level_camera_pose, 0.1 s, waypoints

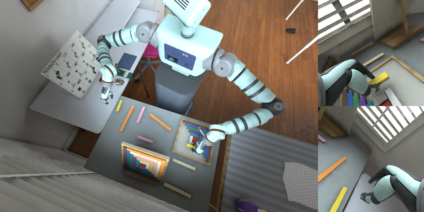R -314 808 401, 0 100 1, -51 1 -86, 18, tips 12 18 105, 12 61 106, 6 36 62. L 206 888 123, -26 94 21, 33 -12 94, 7, tips 13 -25 104, 14 -50 105, 6 -38 53. Base. Camera 940, 0 91 41, 100 0 0
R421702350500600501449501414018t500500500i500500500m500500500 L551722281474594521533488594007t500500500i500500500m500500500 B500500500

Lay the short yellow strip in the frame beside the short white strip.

L552724280474595519532490594000t501490497i501510497m500501501
